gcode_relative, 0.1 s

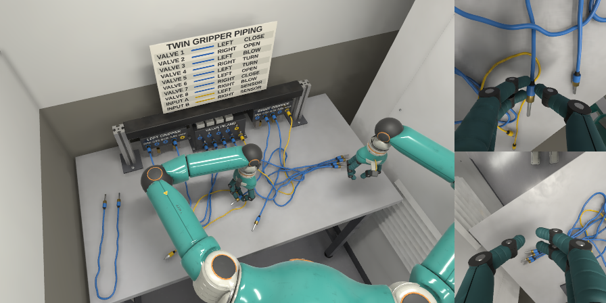R 499 -182 203, -1 0 -100, 1 100 0, 15, tips 0 -16 146, 12 16 146, -12 16 147. L 428 207 66, -11 7 -99, -56 -83 0, 7, tips 0 14 145, 12 -7 148, -12 -12 146. Base. Camera -127 199 1128, 57 7 -82, 14 -99 2

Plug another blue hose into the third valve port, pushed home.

T1 G91 G1 X0.0 Y0.0 Z0.0 A0.0 B0.0 C0.0 S15.3
T2 G91 G1 X9.9 Y4.7 Z7.0 A1.6 B1.5 C-6.6 S0.0
